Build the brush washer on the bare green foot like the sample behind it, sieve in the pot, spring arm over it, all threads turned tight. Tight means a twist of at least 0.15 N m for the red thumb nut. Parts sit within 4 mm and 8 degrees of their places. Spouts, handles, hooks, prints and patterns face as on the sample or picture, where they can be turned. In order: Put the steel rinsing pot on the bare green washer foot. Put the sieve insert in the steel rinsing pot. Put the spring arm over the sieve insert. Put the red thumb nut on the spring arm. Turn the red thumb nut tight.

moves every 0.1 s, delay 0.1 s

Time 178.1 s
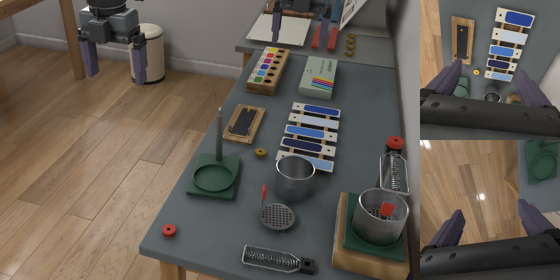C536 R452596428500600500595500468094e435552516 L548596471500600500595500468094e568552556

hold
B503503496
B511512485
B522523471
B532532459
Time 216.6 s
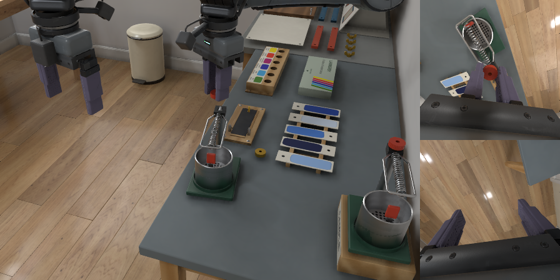C536 R437596404500600500584500445094e442552494 L501606430500600500437500578025e577556451

L504503509e505500511
L501501502500499500500e501500504
L500500499
L500500500
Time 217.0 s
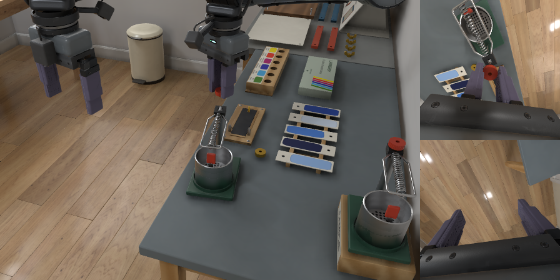C536 R437595404500600500584500445094e442552494 L503607434500600500434500575025e581556455

L500501500
L499506499
L499511498
L499512499
L500511500
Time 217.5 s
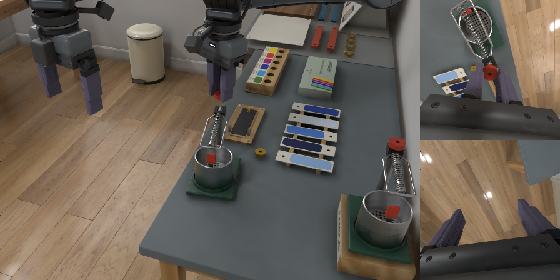C536 R437596404500600500584500445094e442552494 L503610433500600500434500575025e580557458

L501509500
L500506500
L500504500
L500503499
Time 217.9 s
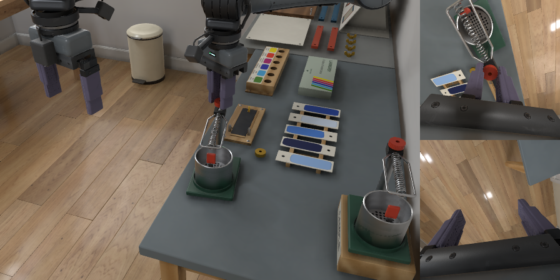C536 R437596404500600500584500445094e442551494 L503614433500600500434500575025e578558463

hold
hold
L500501500500515500500
L500501500500532500500
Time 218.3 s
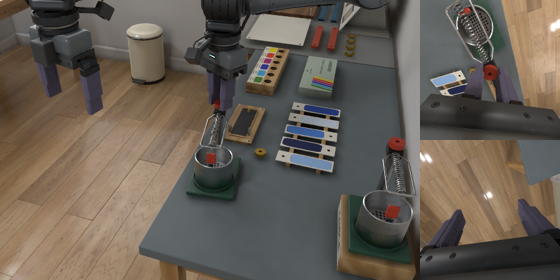C536 R437596404500600500584500445094e442551494 L503614433500600500434500575025e577558463

L500501500500544500500
L500501500500551500500
L500501499500554500500
L500501499500555500500
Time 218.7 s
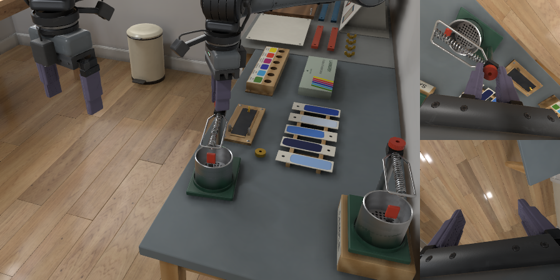C536 R437596404500600500584500445094e442551494 L503614433500600500490500600025e578558469

L500501499500555500500
L500501499500554500500
L500501499500554500500
L500501499500555500500
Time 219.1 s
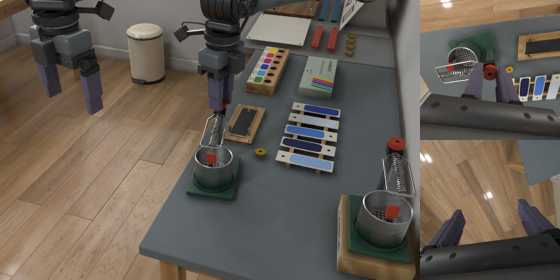C536 R437596404500600500584500445094e442551494 L503614434500600500559500581025e578558476

L500501498500555500500
L499501498500555500500
L499500498500555501500
L499500498500555501500
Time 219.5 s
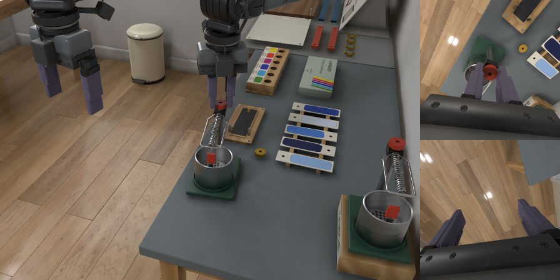C536 R437596404500600500584500445094e442551494 L503614434500600500600500500025e577558483

L499500498499554500500
L499500498499554501500
L498500499500555501500
L498500499500555500500
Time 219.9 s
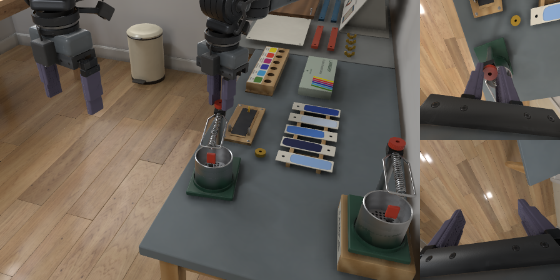C536 R437596404500600500584500445094e442552494 L503614434500600500568500426025e574558489

L498500499500555501500
L498500499500555501500
L498500499500555501500
L498500499500555501500
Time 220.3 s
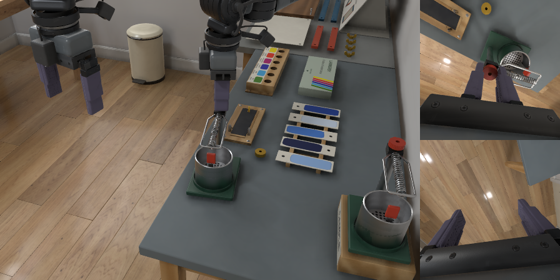C536 R437596404500600500584500445094e442551494 L503614433500600500491500400025e570558493

L498500500500555501500
L498500500500555501500
L498500500500554500500
L498500500500554500500
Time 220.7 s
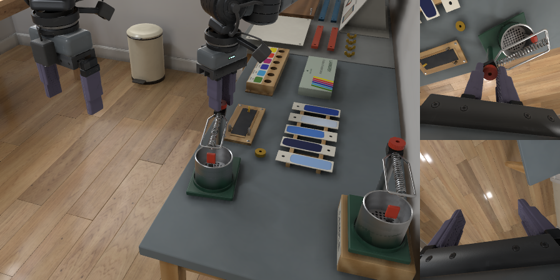C536 R437596404500600500584500445094e442552494 L503614433500600500420500440025e565558497

L499500500500555501500
L499500500500555501500
L499500500500554500500
L499500500500553500500
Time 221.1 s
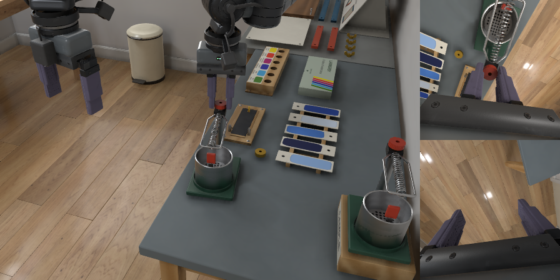C536 R437596404500600500584500445094e442551494 L503614433500600500402500520025e558558499

L499500500500551501500
L500500500500546501511
L500500500500532500500
L500500500501518500500
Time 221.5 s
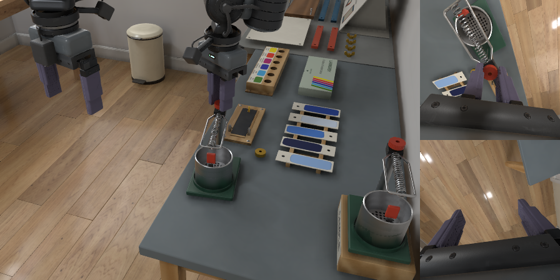C536 R437596404500600500584500445094e442552494 L503614433500600500444500583025e551559500

L500500500501508500500
L500500500500502500500
hold
hold
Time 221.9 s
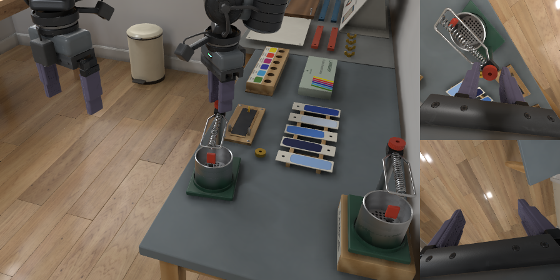C536 R437596404500600500584500445094e442551494 L503614433500600500459500591036e549558500

hold
hold
L500500500500486500500
L500500500500471500500
L500501500500460500500
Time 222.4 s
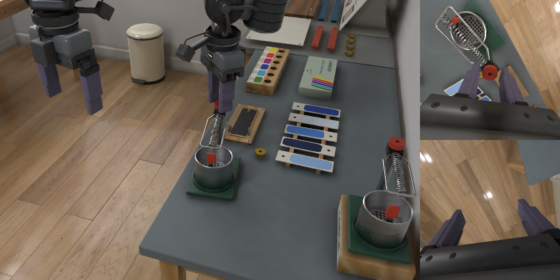C536 R437596404500600500584500445094e442551494 L503614433500600500450500587036e550558500

L500501500500452500500
L500500500500448500500
L500500500500447500500
L500500500500447500500
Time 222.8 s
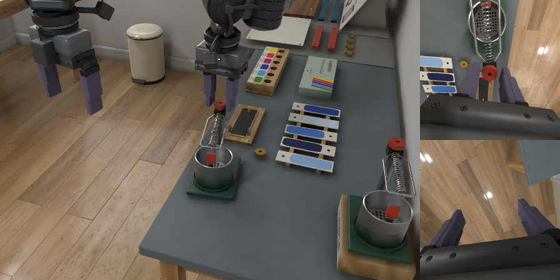C536 R437596404500600500584500445094e442551494 L503615433500600500406500534036e556558499

L500500500500448500500
L500500500500448500500
L500500500500447500500
L500500500500447500500
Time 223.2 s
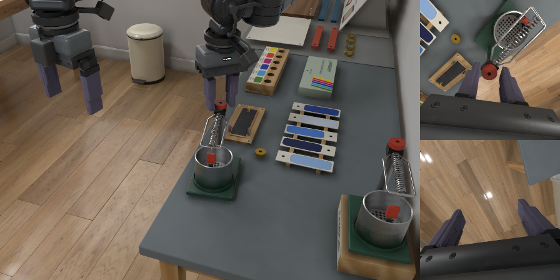C536 R437596404500600500584500445094e442551494 L503615433500600500407500464036e563558497

L500500500500448500500
L500500500500448500500
L500500500500447500500
L500500500500447500500
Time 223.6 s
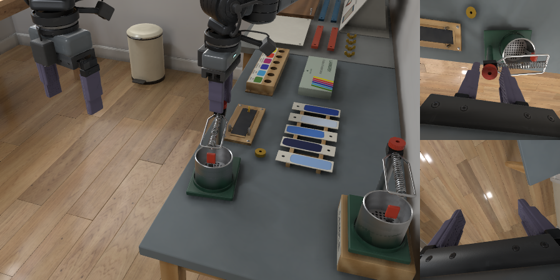C536 R437596404500600500584500445094e442552494 L503615433500600500472500404036e569558495

L500500500500448500500
L500500500500448500500
L500500500500447500500
L500500500500447500500
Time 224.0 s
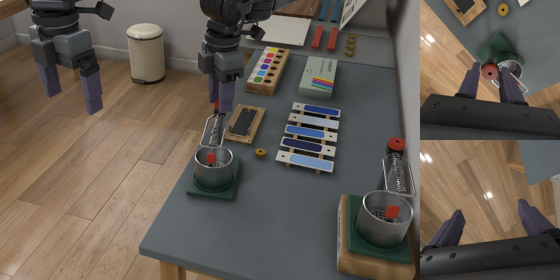C536 R437596404500600500584500445094e442552494 L503615433500600500551500414036e573557491

L500500500501448500500
L500500499501448500500
L499500500500447500500
L500500500500448499500
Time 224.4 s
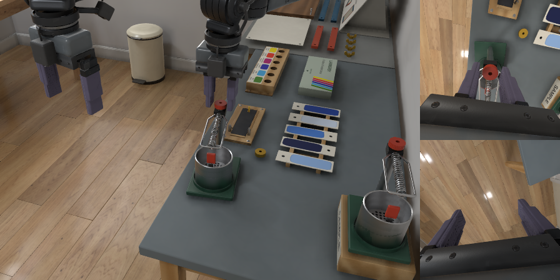C536 R437596404500600500584500445094e442552494 L503615433500600500598501478036e575558486

L500500500500448500500
L500501500500448500500
L500501501500447500500
L500500500500447500500
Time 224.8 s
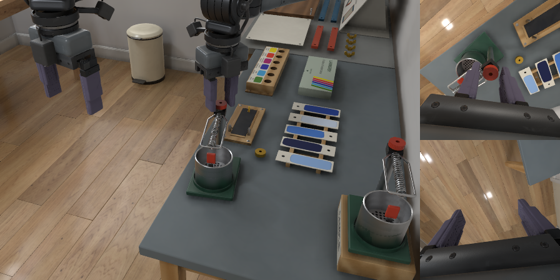C536 R437596404500600500584500445094e442551494 L503615433500600500583500556036e577558480

L500499500500448500500
L500500500500448500500
L500500499500447500500
L500500500501447500500
